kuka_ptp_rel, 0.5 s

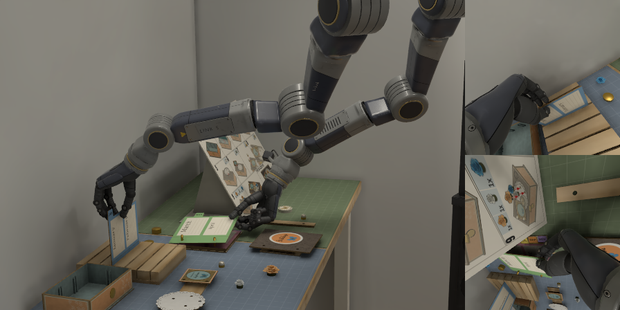R joints 28 33 -76 44 81 -34 109, 549 -35 49, 44 87 -23, -8 -22 -97, 0, tips 15 41 124, 23 52 125, 6 54 125, -10 43 56, -22 42 50. L joints -25 43 71 59 -24 -40 -17, 638 280 136, 10 -7 -99, -93 -36 -7, 7, tips 15 -36 124, 22 -58 125, 4 -58 125, -12 -58 122, -27 -61 109. Torso joints 782. Base. Camera -597 1442 678, 60 -77 -24, -79 -61 -2

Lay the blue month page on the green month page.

R: PTP_REL {A1 -5.37, A2 5.93, A3 -7.19, A4 -0.52, A5 -10.41, A6 -2.55, A7 20.84}
L: PTP_REL {A1 0.04, A2 0.02, A3 -0.02, A4 -0.08, A5 -0.03, A6 0.04, A7 0.02}
L: GRIP(0.0)
L: SET_thumb({thumb_x 0.5, thumb_y -3.2, thumb_z -1.0})
L: SET_index({index_x -0.7, index_y 3.5, index_z -0.7})
L: SET_middle({middle_x 0.0, middle_y 2.6, middle_z 0.2})
L: SET_ring({ring_x 0.0, ring_y 7.3, ring_z 0.2})
L: SET_little({little_x 0.0, little_y 8.1, little_z 0.1})
